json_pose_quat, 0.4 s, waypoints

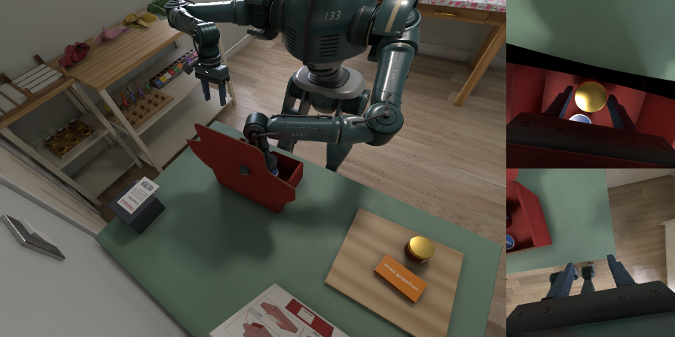R 371 -238 159, 21 0 -98, 1 -100 0, 60. L 538 31 45, 20 -1 -98, 0 -100 1, 64. Base. Camera 855 338 704, -43 -42 -80, -55 82 -14
{"right": {"position": [0.371, -0.238, 0.159], "rotation": [0.002, 0.994, 0.005, 0.105], "gripper": 0.060}, "left": {"position": [0.538, 0.031, 0.045], "rotation": [0.005, 0.995, 0.001, 0.103], "gripper": 0.064}, "base": [0.000, 0.000, 0.000]}

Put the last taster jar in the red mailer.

{"left": {"position": [0.525, 0.074, 0.119], "rotation": [0.010, 0.993, -0.048, 0.104], "gripper": 0.067}}
